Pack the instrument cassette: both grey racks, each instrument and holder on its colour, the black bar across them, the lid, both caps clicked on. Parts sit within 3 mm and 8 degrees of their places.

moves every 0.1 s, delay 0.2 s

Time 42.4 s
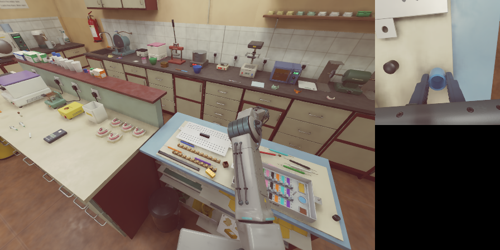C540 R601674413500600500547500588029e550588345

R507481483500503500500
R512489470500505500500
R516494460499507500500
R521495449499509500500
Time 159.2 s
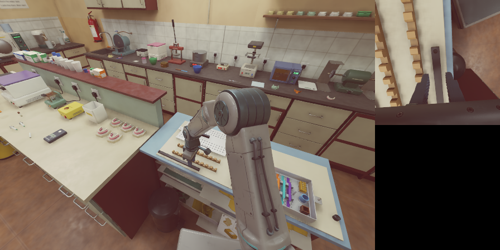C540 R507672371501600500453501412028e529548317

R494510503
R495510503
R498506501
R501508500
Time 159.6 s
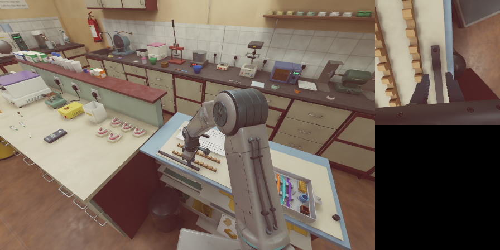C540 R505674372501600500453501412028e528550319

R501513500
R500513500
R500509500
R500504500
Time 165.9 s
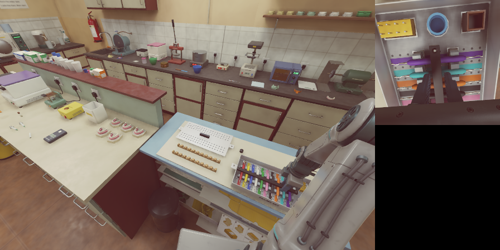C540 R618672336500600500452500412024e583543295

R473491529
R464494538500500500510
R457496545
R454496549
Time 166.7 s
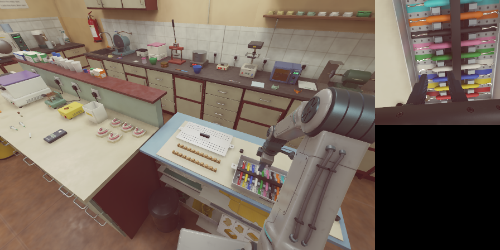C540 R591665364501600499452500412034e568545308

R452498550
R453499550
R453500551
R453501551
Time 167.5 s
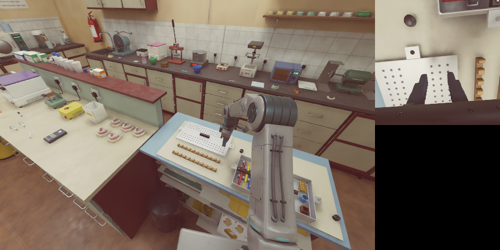C540 R553665405501600499452500412034e551563332

R460503542501499500500
R469503534
R477502525
R486501515
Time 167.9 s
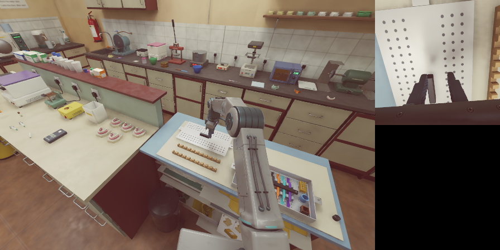C540 R536666424501600500453500412034e542580342

R494500507
hold
hold
hold
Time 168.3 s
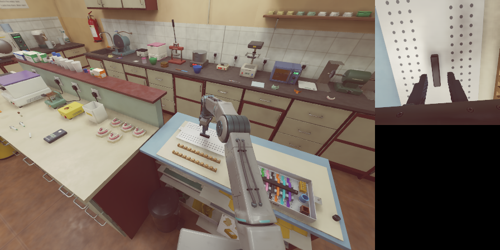C540 R531667429501600500453500412034e539586344

R500509501
R500519503
R500523502
R500519501
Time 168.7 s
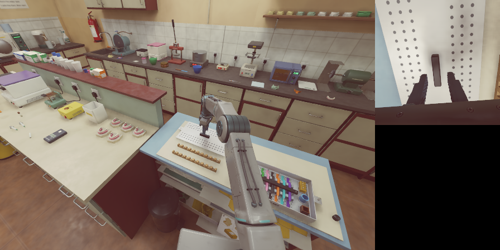C540 R531669430501600500453501412034e539588345

R500513499
R500509500
R500505500
R500502500500501500466
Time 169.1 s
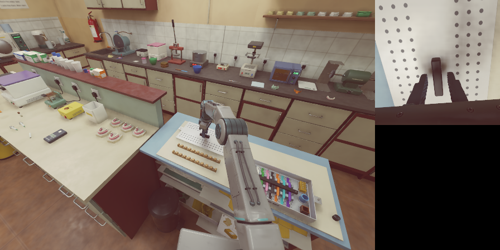C540 R531676430501600500453501412034e539591346

hold
R500500500500500500500
hold
R500499500
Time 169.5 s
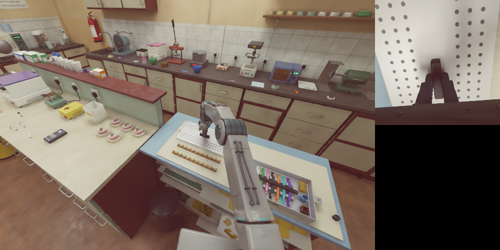C540 R531677430501600500452501412016e539591346

R500493500
R500486500
R500473500
R501466499
R506465493
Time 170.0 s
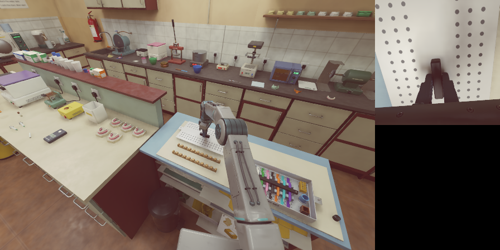C540 R531674430501600500452500412016e539589345

R513473485
R523482474
R531489465
R538493456e518454472
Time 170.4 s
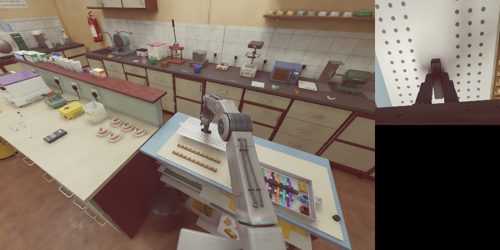C540 R534663426501600500452501412016e542577340

R543493450
R546493446
R547493446
R547495446
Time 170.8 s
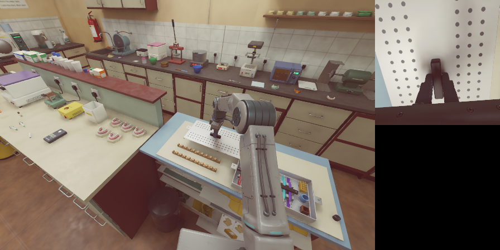C540 R550661408501600501453501412016e551558328

R546496447
R546497447
R546498447
R546500447
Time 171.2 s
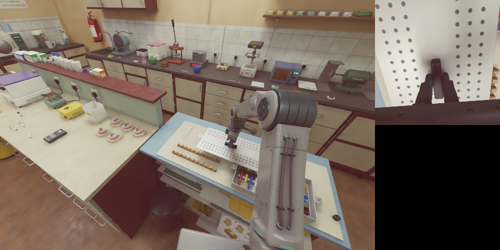C540 R568660386500600501453501412016e559547315

R546501447
R546502447
R545502448
R541502452
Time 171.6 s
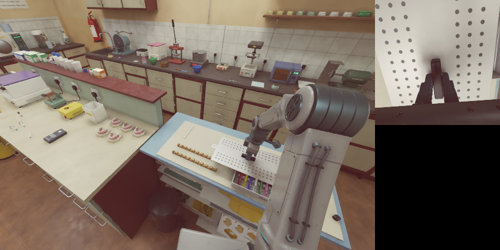C540 R587660365500600500453501412016e567541303

R535502459
R527503469
R518503479
R509502489
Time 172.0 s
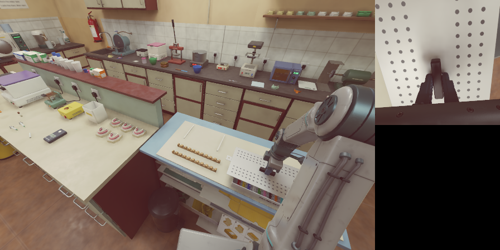C540 R602662346500600500453500412016e573538295

hold
hold
hold
R500499500
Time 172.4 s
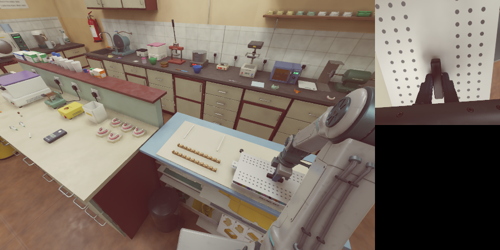C540 R606664342501600500452500412016e574538294

R500501500
R500503500
R500504500
R500504500
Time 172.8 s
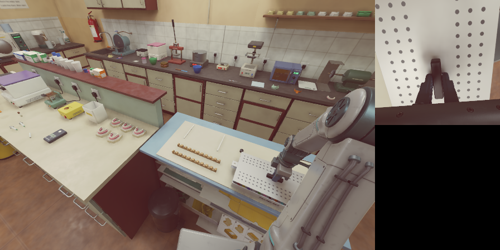C540 R606665342501600500452500412016e575539295

R500504500
R500504500
R499504500
R499504500
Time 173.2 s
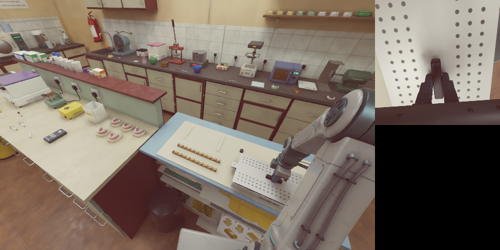C540 R606667342501600500452500412016e576540296

hold
R500500500
hold
hold
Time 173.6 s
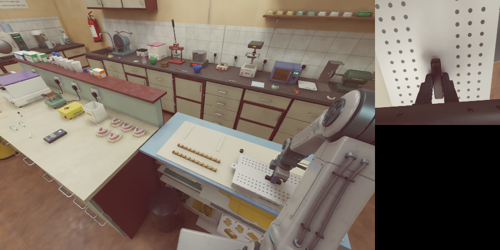C540 R606669343501600500452500412016e576541297

R500501500500500500510
R500501500500500500506
hold
hold
R500498499
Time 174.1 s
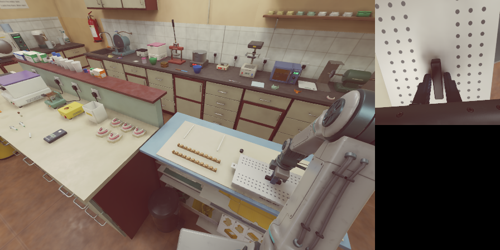C540 R606669343501600500453500412022e576541297

R500492500
R500486500
R500483500
R502486498500501500500
R508491494500503500500
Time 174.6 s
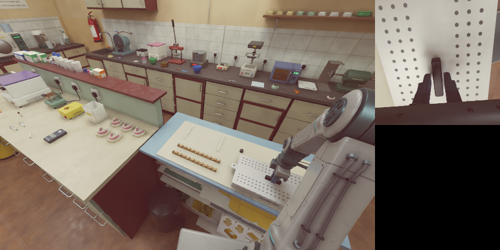C540 R606665343501600500452500412022e575539295

R517495488500506500512
R528495481500509500500
R538494475500512500500
R546494469500515500500
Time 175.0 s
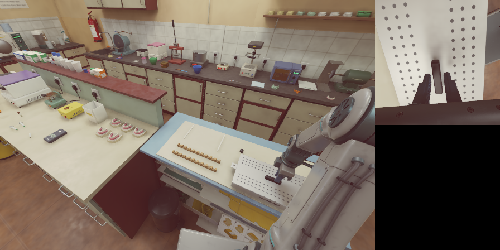C540 R610662339501600500448500415034e576538291

R552496465500517500500
R554498463500518500500
R554502463500518500500
R554510464500519500500e527514498
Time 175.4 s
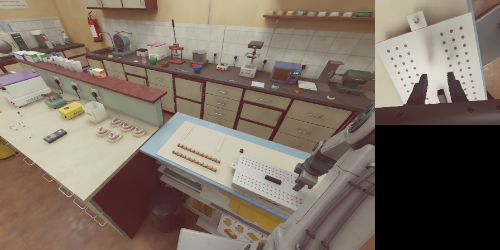C540 R629660326500600500431500428034e583539286

R552518465500518500500
R547525469500516500500
R539525473500513500500
R529520480500510500500
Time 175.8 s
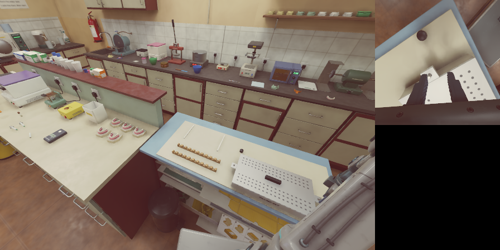C540 R650664312500600500415500448034e595545285

R519512487500507499500
R509505493
R503501498
hold
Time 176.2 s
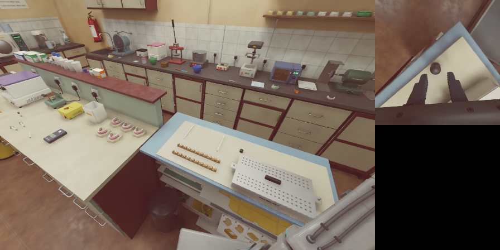C540 R660672304500600500409500459034e602551285

hold
R500505501
R500511501
R500516501
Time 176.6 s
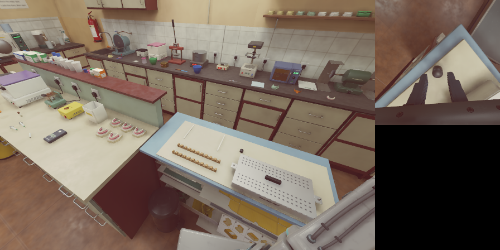C540 R661672304500600500409500459034e602551285

R500517500
R500513500
R499509500
R500504500
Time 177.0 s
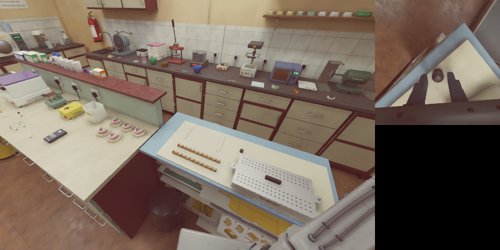C540 R661678304501600500409500459034e605554286

R500502500500500500466
hold
hold
hold
